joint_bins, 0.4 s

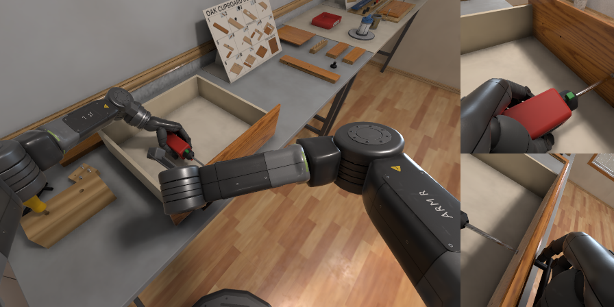R joints 78 -2 -99 103 -137 111 -38, 389 77 75, 13 11 -99, 80 -60 3, 59, tips 16 -6 125, 15 90 126, 7 45 63, -10 43 56, -22 41 51. L joints 68 39 -77 54 -55 71 143, 523 209 41, -48 -34 -81, -64 77 5, 15, tips 21 -32 123, 24 -75 126, 5 -49 112, -10 -38 102, -22 -41 100. Torso joints 296. Base. Head 5 48. Camera 91 11 582, 64 6 -77, 9 -100 0

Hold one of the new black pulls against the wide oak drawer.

128 128 128 128 128 128 128 115 128 128 128 128 128 128 128 128 128 128 128 128 128 128 128 128 128 128 128 128 128 128 2 128 128 128 128 128 128 128 128 128 128 128 128 128 128 128 128 128 128 128 128 128
